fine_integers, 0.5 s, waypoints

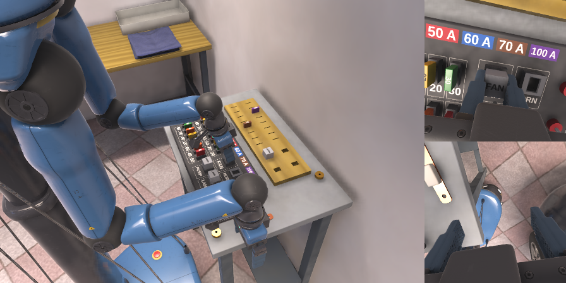R 360 -284 68, 0 0 -100, 0 -100 0, 94. L 433 35 69, 22 0 -97, 0 -100 0, 28. Base. Camera 188 -635 806, 20 70 -69, 94 -34 -7
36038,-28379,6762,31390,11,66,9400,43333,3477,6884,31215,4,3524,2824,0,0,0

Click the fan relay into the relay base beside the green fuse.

36300,-28417,6667,31394,11,16,9400,43348,3484,5364,31216,0,3291,24,6,-6,-2
